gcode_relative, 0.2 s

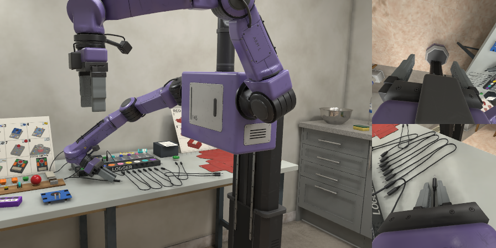R 294 -510 19, -71 47 -53, 55 83 0, 19. L 536 151 428, 0 0 -100, 0 -100 0, 94. Base. Camera 722 899 503, -50 -85 -16, -87 50 1

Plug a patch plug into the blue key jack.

T1 G91 G1 X0.0 Y0.0 Z0.0 A0.0 B0.0 C0.0 S0.3
